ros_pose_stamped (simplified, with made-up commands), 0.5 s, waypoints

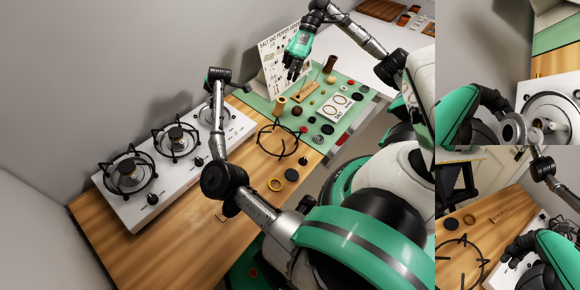R 422 -306 313, 0 0 -100, -26 97 0, 41, tips 15 19 125, 24 75 126, 7 75 126, -10 41 66, -21 39 59. L 625 -85 189, 19 16 -97, -61 79 2, 51, tips 15 -13 124, 24 -79 125, 6 -78 125, -10 -43 56, -22 -42 51. Base. Camera 152 379 790, 40 -43 -81, -71 -71 2
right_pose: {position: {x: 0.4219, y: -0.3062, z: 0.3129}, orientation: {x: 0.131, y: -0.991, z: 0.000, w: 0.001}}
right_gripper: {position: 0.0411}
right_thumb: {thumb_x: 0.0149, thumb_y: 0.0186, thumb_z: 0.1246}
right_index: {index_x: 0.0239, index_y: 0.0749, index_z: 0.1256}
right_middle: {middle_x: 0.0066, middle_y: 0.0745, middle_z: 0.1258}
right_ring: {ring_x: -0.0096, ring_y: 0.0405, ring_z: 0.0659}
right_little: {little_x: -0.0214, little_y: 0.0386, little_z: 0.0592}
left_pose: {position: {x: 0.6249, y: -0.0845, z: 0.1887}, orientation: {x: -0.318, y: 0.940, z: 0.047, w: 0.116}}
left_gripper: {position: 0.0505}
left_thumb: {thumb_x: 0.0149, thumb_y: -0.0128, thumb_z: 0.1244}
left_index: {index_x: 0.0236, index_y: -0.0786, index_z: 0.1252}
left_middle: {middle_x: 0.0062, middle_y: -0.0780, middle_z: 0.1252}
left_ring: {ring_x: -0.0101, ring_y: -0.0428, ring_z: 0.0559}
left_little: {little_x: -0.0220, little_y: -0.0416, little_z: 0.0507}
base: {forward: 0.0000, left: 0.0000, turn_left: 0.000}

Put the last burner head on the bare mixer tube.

right_pose: {position: {x: 0.4218, y: -0.3057, z: 0.3130}, orientation: {x: 0.131, y: -0.991, z: 0.000, w: 0.001}}
right_gripper: {position: 0.0414}
right_thumb: {thumb_x: 0.0149, thumb_y: 0.0190, thumb_z: 0.1245}
right_index: {index_x: 0.0239, index_y: 0.0741, index_z: 0.1256}
right_middle: {middle_x: 0.0066, middle_y: 0.0746, middle_z: 0.1258}
right_ring: {ring_x: -0.0096, ring_y: 0.0405, ring_z: 0.0660}
right_little: {little_x: -0.0211, little_y: 0.0386, little_z: 0.0585}
left_pose: {position: {x: 0.6295, y: -0.1024, z: 0.1500}, orientation: {x: -0.298, y: 0.946, z: 0.042, w: 0.121}}
left_gripper: {position: 0.0359}
left_thumb: {thumb_x: 0.0161, thumb_y: -0.0367, thumb_z: 0.1204}
left_index: {index_x: 0.0224, index_y: -0.0662, index_z: 0.1232}
left_middle: {middle_x: 0.0060, middle_y: -0.0656, middle_z: 0.1222}
left_ring: {ring_x: -0.0106, ring_y: -0.0423, ring_z: 0.0565}
left_little: {little_x: -0.0216, little_y: -0.0416, little_z: 0.0506}
base: {forward: 0.0000, left: 0.0001, turn_left: 0.000}
